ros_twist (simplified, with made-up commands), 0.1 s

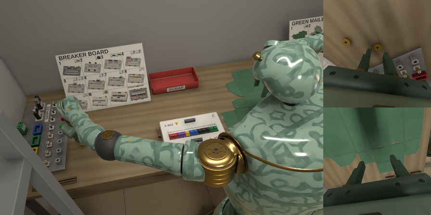R 362 -251 953, 0 0 -100, -95 33 0, 64. L 600 544 872, 11 6 -99, -45 89 0, 30. Base. Camera -158 508 1761, 60 -30 -74, -49 -87 -5

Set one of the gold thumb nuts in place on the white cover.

right_twist: {linear: {x: 0.000, y: 0.000, z: 0.000}, angular: {x: 0.00, y: 0.00, z: 0.00}}
right_gripper: {position: 0.064}
left_twist: {linear: {x: 0.005, y: 0.019, z: -0.066}, angular: {x: 0.00, y: 0.00, z: 0.00}}
left_gripper: {position: 0.030}
cmd_vel: {linear: {x: 0.000, y: 0.000}, angular: {z: 0.00}}
